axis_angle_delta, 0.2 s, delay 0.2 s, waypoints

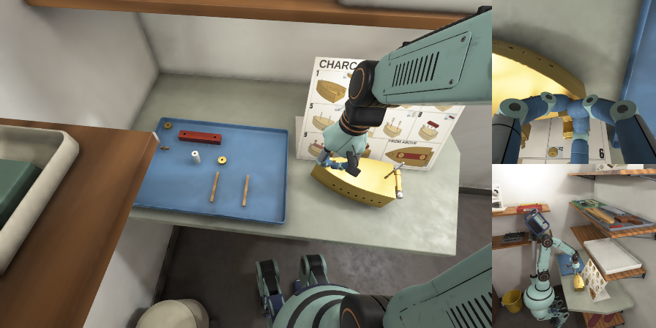R 319 -52 109, 0 0 -100, 66 75 0, 1, tips 0 -14 142, 3 -1 136, -1 10 139. Base. Head -7 59. Camera 48 203 597, 51 -6 -86, -11 -99 0

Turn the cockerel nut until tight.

position: 0.4 -0.2 0.0; rotation: 0.01 -0.01 -1.00 33.0; gripper: 1.7; thumb: 0.0 2.3 -1.1; index: -1.8 -0.8 -1.0; middle: 1.8 -2.2 -1.5
base: 0.0 0.0 0.0
